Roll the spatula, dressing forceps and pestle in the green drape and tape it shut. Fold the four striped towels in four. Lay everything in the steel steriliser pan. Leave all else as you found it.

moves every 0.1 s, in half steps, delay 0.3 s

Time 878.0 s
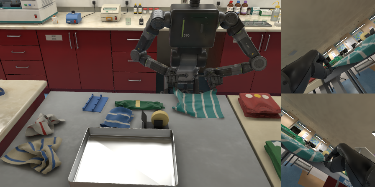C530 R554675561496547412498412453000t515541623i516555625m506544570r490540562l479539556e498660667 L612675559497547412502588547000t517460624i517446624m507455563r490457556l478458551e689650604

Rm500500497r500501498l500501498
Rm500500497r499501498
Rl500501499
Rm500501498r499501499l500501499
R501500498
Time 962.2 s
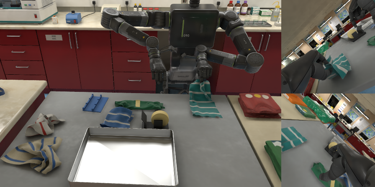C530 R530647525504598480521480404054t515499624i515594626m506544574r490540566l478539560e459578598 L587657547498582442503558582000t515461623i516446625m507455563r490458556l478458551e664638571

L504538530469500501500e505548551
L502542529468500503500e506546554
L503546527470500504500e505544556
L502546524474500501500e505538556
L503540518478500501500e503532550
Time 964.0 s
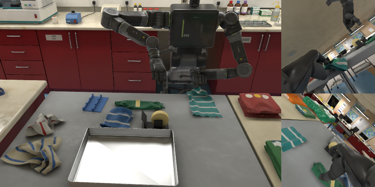C530 R530647526504598480521480404054t515499624i515594626m506544574r490540566l478539560e459578598 L588675559496547412502588547000t515461623i516446625m507455563r490458556l478458551e665658595

hold
R512500500502502501500
R522502499
R535504499504504500500t500505501i500496501m500500499r500500499l501500499
R543506497504506500500t500501500i500499500m500500501r500500499l501500500
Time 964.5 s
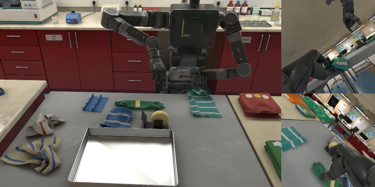C530 R530647526504598480521480404054t515499624i515594626m506544574r490540566l478539560e459578598 L588675558497547412502588547000t515461623i516446625m507455563r490458556l478458551e665659595

R557510498506508501500t500503500i500497500m501500500l500500499
R564514497508510502500t500499499i500502499m500500501r500500501l500500501
R568516498508510502500t500502500i500499500m500500499r500501500l500499500
R567518499509510501500t499500500i500501500m499500500r500500501l501500500e563498435
R569518500509510501500t500499500e563498439
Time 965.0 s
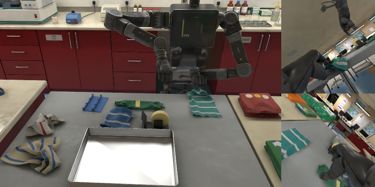C530 R539649525503599485517484403050t515502625i515591626m506544574r490540566l479539559e465578589 L588675558497547412502588547000t515461623i516446625m507455563r490458556l478458551e665659595

R567520499508510502500t500499500e565502443
R567520499506508501500m501500500e568508447 Le500498500
R567522499506508501500i500499500
R569524500507510500500t500504500i500497500r500500499
R575520502507510500500t500501500i500499500
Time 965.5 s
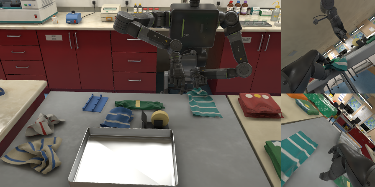C530 R556654525500600492508492401051t515502624i515592626m506544574r490540567l479539559e480578573 L588675558497547412502588547000t515461623i516446625m507455563r490458556l478458551e665658595

R575526502506510501500t500503500i500498500e579520460
R570530503506508501500t500507500i500493500m500500498r500501498l500500498e577520466
R555532501504508500500t500501500i500499500m499500500r500501500l499500500e565524475
R537536500504508500500t500498500i500502500m500500501r500500501l500500501e544528484
R521540500503506499500t500496500m500500501e529530489
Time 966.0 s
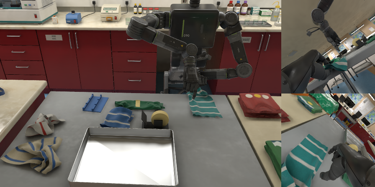C530 R573660526500600498500498400047t515505625i515590626m507544574r490540566l479539559e498583562 L588675558497547412502588547000t515461623i516446625m507455563r490458556l478458551e665658595

R509542501e517528494
R502536501
R501526503
R499514502
hold
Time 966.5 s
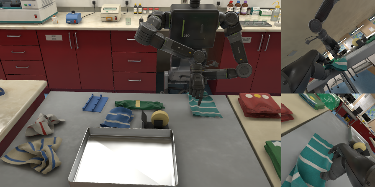C530 R580670526500600501496501400048t515504625i515590626m506544574r490540566l479539560e509589558 L588675558497547412502588547000t515461623i516446625m507455563r490458556l478458551e665659595

hold
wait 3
R497498501
hold
hold
hold
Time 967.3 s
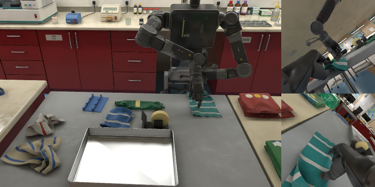C530 R580673526500600500496500400048t515504625i515590626m506544574r490540566l479539560e509592558 L588675558497547412502588547000t515461623i516446625m507455563r490458556l478458551e665659595

hold
R500500500
R500502500
R499504502
R499506502
R499506502
R502504501t500503500i500498500
R502504501t500507500i500493500m500500498r500500497l500500498
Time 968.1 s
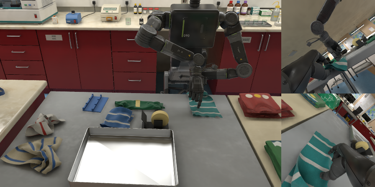C530 R580674526500600500496500400048t515504625i515590626m506544574r490540566l479539560e509592558 L588675558497547412502588547000t515461623i516446625m507455563r490458556l478458551e665659595

R501504503t500510500i500491500m500500497
R499506502t500507500m500500497r500500497l501500497
Rt501506500m500500497r500500497
Rm500500497r500500497l500500498
Rt500504500m500500497r500501498l500501498
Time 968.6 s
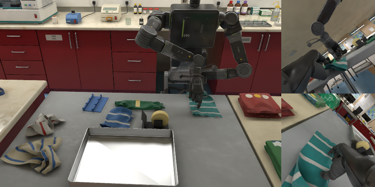C530 R580675526500600500496500400041t515508625i515585626m506544572r490540564l479539558e510593558 L588675558497547412502588547000t515461623i516446625m507455563r490458556l478458551e665659595

Rt500503500i500499500m500500499l500501499
Rm500500501r500501501l500500501
Rt500502500m500500502
Ri501500500m500500503r500500502l500500502 Lt501490497i502511496m500500501
Rr500499502 Lt501495499i501505498m500499503r500500502l500500502
Rm500500502l500500501 Lt500504500i499496500m500503507r500502507l501502504
Rt500502500l500499501 Lt500506501i499493501m500503508r500502509l501502505
Rr500500501 Lt500507501i499493501m500501507l500501503
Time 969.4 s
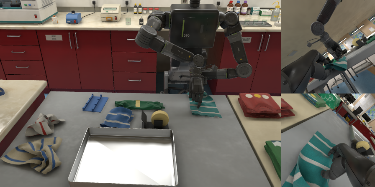C530 R580675526500600500496500400038t515510625i515582626m506544570r490541562l479540556e510593558 L588675558497547412502588547000t515461623i516446625m507455563r490458556l478458551e665659595

Rm500500501 Lt500504501m500499504r500501503l500500502
Li500499500r500500501l500500502
Rl501500501 L503498499e508502509
L507498500e514502515
L512498500l500500501e520502518
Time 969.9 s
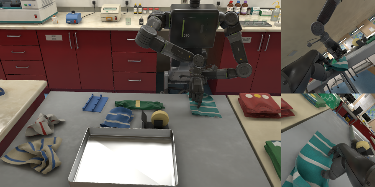C530 R580675526500600500496500400038t515510624i515583626m506544572r491540564l478539558e510593558 L588675558497547412502588547005t515467624i515439626m507457573r490460565l478460556e665659595

L514498499e521500516
L518496497e523500516
L518496497500502500500l501501501e525498517
L518498497e525498517
L518498497e524496514
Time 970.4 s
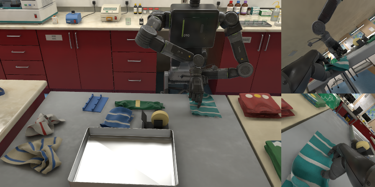C530 R580675526500600500496500400038t515510624i515583626m506544573r491540564l479539559e510593558 L590675558497547412502588547005t515468625i516439626m507456574r490460566l478460559e668659598

L520498498
L520498498
L519500499
L517500498
L514500499
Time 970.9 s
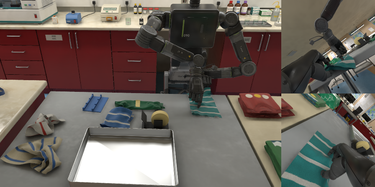C530 R580675526500600500496500400038t515510624i515583625m506544573r491540564l479539559e510593558 L595675558496547412502588547005t515468625i516439626m507456574r490460566l479461559e674658602

L513498498
L510498499
L505498499
hold
hold
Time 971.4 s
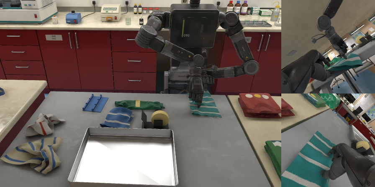C530 R580675526500600500496500400038t515510624i515583625m506544573r491540564l479539559e510593558 L599675557496547412502588547005t515468625i516439626m507456574r490460566l479461559e678656602

hold
hold
hold
L497500501
hold
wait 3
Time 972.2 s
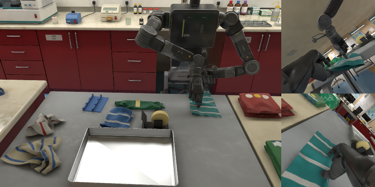C530 R580675526500600500496500400038t515510624i515583625m506544573r491540564l479539559e510593558 L599675557496547412502588547005t515468625i516439626m507456574r490460566l479461559e678656602

hold
L496498500
L492500502
L489500503
L489500503
L490500501
L490500501
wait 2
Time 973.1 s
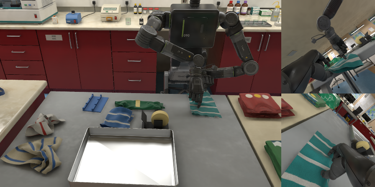C530 R580675526500600500496500400038t515510624i515583625m506544573r491540564l479539559e510593558 L598675558496547412502588547005t515468625i516439626m507456574r490460566l479461559e677657602

hold
Lt500498500i500502500
Lt500494498i500506498r500500499l500500499
Lt500497500i500502500r500500501l501500500
Lt500497499i500503499r501500500
Lt500494498i501506498m500500498r500500498l500500499
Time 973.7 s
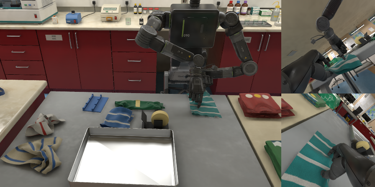C530 R580675526500600500496500400038t515510624i515583625m506544573r491540564l479539559e510593558 L596675558496547412502588547002t515466624i516441625m507456574r490460566l479461559e676658603

Lt501488496i502512496m500500497r500500497l500500497
Li502510496m500500497r500500497
Lt501490497m500500497r500500497l501499497
Lm500500497r500500497
Lm500500497r500500497l500499498
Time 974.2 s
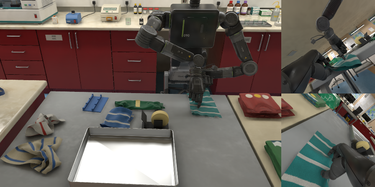C530 R580675526500600500496500400038t515510624i515583625m506544573r491540564l479539559e510593558 L596675558496547412502588547000t515461623i517446624m507456571r490460563l479461557e676658603

Lm500500497r500500497l500500498
Lm500500497l500500498
Lm500500497r500499497l500499498
Lm500500497l500499498
Lm500499498
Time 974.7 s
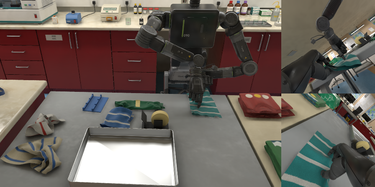C530 R580675526500600500496500400038t515510624i515583625m506544573r491540564l479539559e510593558 L596675558496547412502588547000t516461623i517445624m507456567r490460559l479460554e676658603

Lm500499498r499499499l500499499
hold
R499504502t500501500 Lr500498499
R499498502t500499500i500502500r500500501
R497488501m500500501
R497476501t500492500i500508500l500500501
R495464501t500497500i500503500m500500501
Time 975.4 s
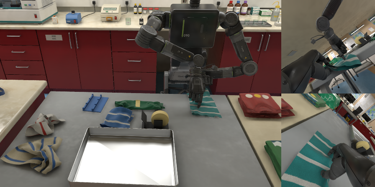C530 R580675526500600500496500400038t515510624i515583625m506544573r491540564l479539559e510593558 L596675558496547412502588547000t516460623i517445624m507455563r490458556l478458551e676658603

R490458501498498499500t500493500i500506500
R481458501496494500500t500494500i500505500
R465460501494490499500i500505500e462466515
R449464501493488500500
R434466499493488500500
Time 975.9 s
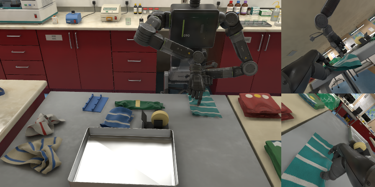C530 R579669526500600500496500400047t515505625i515589626m506544574r491540565l479539560e507590559 L596675558496547412502588547000t516460623i517445624m507455562r490457556l478458551e676658603

R428470498493488500500 L499498502503500499500
R429470496492488498500 L498490499504500500500
R434470494492488498500e427480546 L499482497507500500500
R439472490491490499500e441480542 L500470496513500498500
R442472485493492500500 L501462494517500498500e506490485
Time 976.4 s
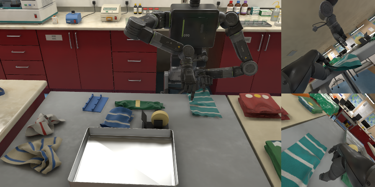C530 R565660525500600493506493400054t515499625i515594626m506544574r491540565l479539560e489582567 L596675558496548412502588548000t516460623i517445624m507455562r490457556l478458551e676658603

R446474478493492500500 L501456487522498499500e505488480
R445472471492492498500 L501452482526498499500
R446478466492492498500 L499456481529500498500
R447476465492492498500 L499458481528500500500
R453480466493492500500 L500462477528500500500
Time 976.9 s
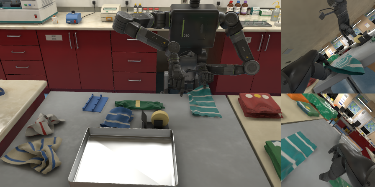C530 R550653521502599487515486402054t515499625i515594626m506544574r491540565l479539560e475578577 L596667556497559420502580559000t516461623i517445624m507455562r490457556l478458551e677655599

R460482470494494499500 L499466474528500500500
R472488477496496500500 L500470472529500498500e488484465
R480492482496498500500 L500472472529500498500i501510497
R490494490497498501500 L499474469529500498500
L499480469529500498500
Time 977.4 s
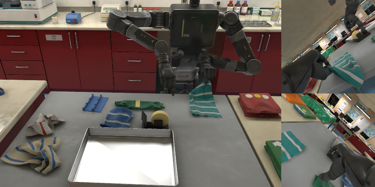C530 R538648512504598481520481404054t515499625i515594626m506544574r491540565l479539560e468577585 L596659551498577436503564577000t516461623i517446624m507455562r490457556l478458551e675653593

L501484470529500498500t501489496i502510496
L501484470528500500500
L499486469528500500500t501488496i502510496
L500488468529500498500
L499488469529500498500e481482468
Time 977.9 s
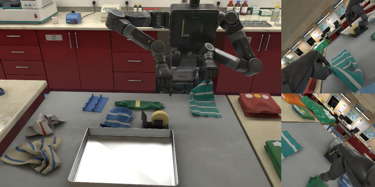C530 R536648510504598480522479405054t515499625i515594626m506544574r491540565l479539560e468577585 L596655545499589455504545589000t515461623i517446624m507455562r490457556l478458551e672650587

L500488468528500500500e481480468
L500490468528500500500
L500494468529500498500
L501494466529500498500
L501496466529500498500
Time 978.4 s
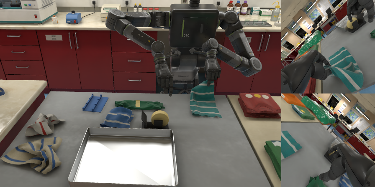C530 R536648510504598480522479405054t515499625i515594626m506544574r491540565l479539560e468577585 L595653537499598481504519598000t516461623i517446624m507455562r490457556l478458551e667645578

L501498466528498500500
L499502465528498500500
L499504465528500500500
L500506463528500500500
L500508463528500500500e486468471
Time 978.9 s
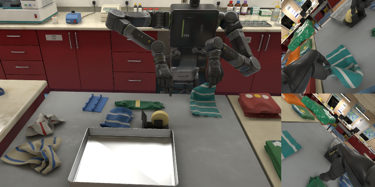C530 R536648510504598480522479405054t515499625i515594626m506544574r491540565l479539560e468577585 L595652530500600503504497600000t516461624i517446624m507455562r490457556l478458551e662642573

L500510461528500500500e491458467
L501514459527500497500e485462470
L501518459527500497500e473468475
L499524458528500500500e473466475
L499530458528500500500e474460473
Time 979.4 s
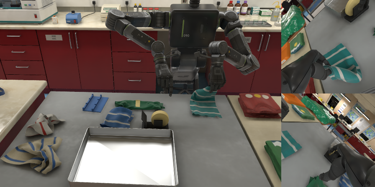C530 R536648510504598480522479405054t515499625i515594626m506544574r491540565l479539560e468577585 L595654521501596528504472596000t516461624i517446624m507455562r490457556l478458551e657636567

L502538457526500499500e472458472
L501542459524500498500e466458476
L502542464521498500500e463468481
L501538470515498502500
L500532479509500501500
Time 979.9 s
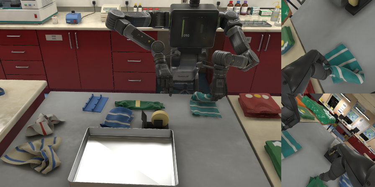C530 R536648510504598480522479405054t515499625i515594626m506544574r491540565l479539560e468577585 L594662510503585552504448585000t516461624i517446624m507455562r490457556l478458551e649624559

L501524487505500499500
L503514495503500499500
hold
hold
hold
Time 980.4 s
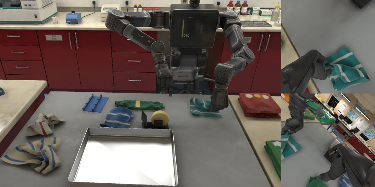C530 R536648510504598480522479405054t515499625i515594626m506544574r491540565l479539560e468577585 L594670505503578562503438578000t516461624i517447624m507455562r490457556l478458551e641621557

L502498501
hold
hold
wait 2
R505498503 L504496505
hold
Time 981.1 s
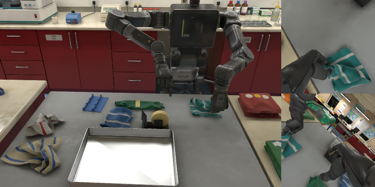C530 R536648510504598480522479405054t515499625i515594626m506544574r491540565l479539560e468577585 L594671505503579562503438578000t516461624i517447624m507455562r490457556l478458551e641621557

hold
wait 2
R506498506498500499500t500502500i500498500
R510498510t500507501i500494501m500500498r499500499l500500498
R516500516496500500500t501500500i500501500m500500501r500500501l500501500
R521502519494500499500t500504500i500497500m500500499r499500500l500500499
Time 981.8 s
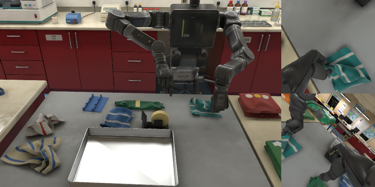C530 R537648510504598480522479405054t515499625i515594626m506544574r491540565l479539560e468577585 L594671505503579562503438578000t516461624i517447624m507455562r490457556l478458551e642621557

R527502525492500498500t500499499i500502499m500500501r500500501l500500501
R534502529490500497500t500502499i500498499
R539506529489500498500t500503500i500497500e511520485
R541508528489500498500i500497500e513518482
R542508527489500498500t500508500i500492500m500500498r500500498l500500499e516520479
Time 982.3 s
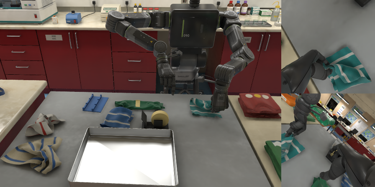C530 R540648514506597476521475405048t515504625i515590626m506544573r490540566l479539559e468580585 L594671505503579562503438578000t516461624i517447624m507455562r490457556l478458551e642621557

R542508527489500498500t500504500i500496500m500500501r500500501l501500500e516526479
R545508526488500497500t500503500i500495500m500500501r500500501e524528475
R546512524488500497500t500502500i500497500m500500501r500500501
R549512523488500497500t500506500i500492500m500500498r500500498l500500499
R553512524486500496500t500503500i500496500m500500499r500500499l499500500
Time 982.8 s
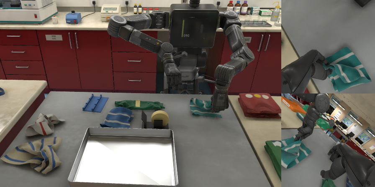C530 R550650520507594467521467408038t515510624i515583625m506544573r490540565l479539559e471585581 L594670505503579562503438578000t516461624i517447624m507455562r490457556l478458551e642621557

R558514524484500495500t500503500i500497500m500500501l500500501
R559516525484500495500t500501500i500498500m500500501r500500501l500500501e548544465
R560516523483500497500t500506499i500493499m500500499r500500499l501500499e556540463
R560518521483500497500t500504500i500495500m499500500r500500501l501500500e559542465
R557522517485500498500t500504500m500500501 L502498501
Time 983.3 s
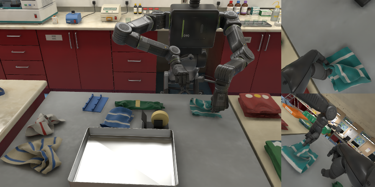C530 R562654525510590457519456413031t515515624i515577625m506543574r490540565l478539559e478594574 L594671505503579562503438578000t516461624i517447624m507455562r490457556l478458551e642622557

R553524512486500496500t500504500i500498500m500500501r500500501
R546526504486500496500t500504500
R539530497486500496500t500502500i500497500
R529530486488500497500t500506499i500493499m500500498r500500498l500500498e537530491
R523528481491500499500t499500500i499500500m500501500r499500500l499500500
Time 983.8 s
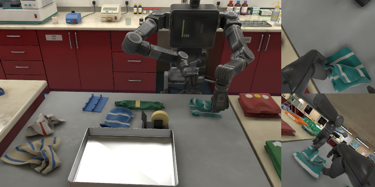C530 R576659529512583445518444419022t515520624i515572625m506543574r490540566l479539560e492605566 L595671505503579562503438578000t516461624i517447624m507455562r490457556l478458551e642622557

R515522481494500499500t500505499i500496499m500500499r500500499l500500499
R511518485497500498500t500499501i500502501m500500501r500500501l500500501 L501498503
R505510487497500498500
R504506489
R504502489
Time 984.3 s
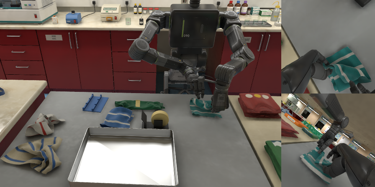C530 R583666525514578438517437424016t515525624i515568625m506544573r490540565l478539559e500613565 L595671505503579562503438578000t516461624i517447624m507455562r490457556l478458551e642621557

R504504489
R503504488
R503504488
R503502488
R503502488
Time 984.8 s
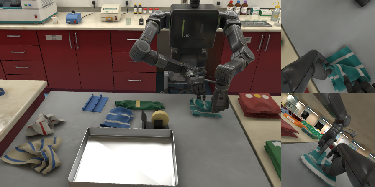C530 R585668522514576437516436425017t515524625i515569626m506543574r490540566l479539560e502615565 L595671505503579562503438578000t516461624i517447624m507455562r490457556l478458551e642622557

R502502492e506494497
hold
hold
hold
hold
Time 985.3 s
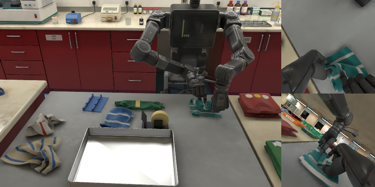C530 R585669518514577437516436425017t515524625i515569626m506543574r490540566l479539560e503615564 L595671505503579562503438578000t516461624i517447624m507455562r490457556l478458551e642621557

hold
hold
R499496502
hold
hold
R499498502
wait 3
R501498498t500501500i499499500
R502500497t500502500i499498500
R503500495
hold
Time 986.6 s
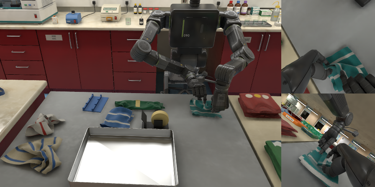C530 R585669518514577437516436425017t515524625i515569626m506543574r490540566l479539560e503614564 L595671505503579562503438578000t516461624i517447624m507455562r490457556l478458551e642621557

R503498499
hold
Rt500503499i501496499
Rt500508498i501491498m500500499r500500499l500500499
Rt500505500i500495500m500500501r500501500l501500500
Rt500503500i500497500m500501500l500500499
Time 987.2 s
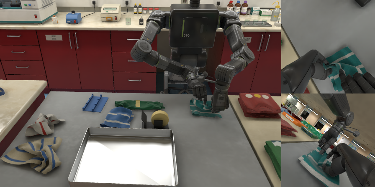C530 R585669517514577437516436425015t515526625i515568626m506543574r490540566l479539560e503614564 L595671505503579562503438578000t516461624i517447624m507455562r490457556l478458551e642621557

Rt501506498i501493498m500500498r500501498l500500498
Rt501511497i502488496m500500497r500500497l501500497
Rt501510497m500500497r500500497
Rm500500497r500500497l501501497
Rm500500497r500500497
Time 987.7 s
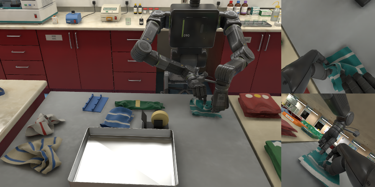C530 R585669517514577437516436425004t515533623i516559625m506544573r490541565l478539559e503614564 L595671505503579562503438578000t516461624i517447624m507455562r490457556l478458551e642621557

Rt500506499i501495499m500500497r500500497l500500498
Rm500500497r500500497l500500498
Ri501494498m500500497l500500498
Rt500508498i501493498m500500497r500501497l500501498
Rm500500497
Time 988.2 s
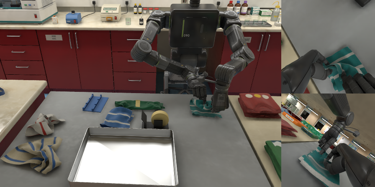C530 R585669517514577437516436425000t516538622i517554623m506544568r490541560l479540555e503614564 L595671505503579562503438578000t516461624i517447624m507455562r490457556l478458551e642621557

Ri501492497m500501498l500501499
Rt500509497i501491497m500501498r499501499l500501499
hold
Rr500501499
Rr500501499
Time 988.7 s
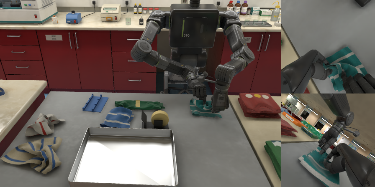C530 R585669517514577437516436425000t516539623i516554624m507545563r490542557l478541551e503614564 L595671505503579562503438578000t516461624i517447624m507455562r490457556l478458551e642621557

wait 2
R497492501503500499500
R495486497508500498500
R491478495513500494500
R488476493517500491500
R486472492522500490500
R484470488525500489500e468458503
R484476488527500485500e469460505
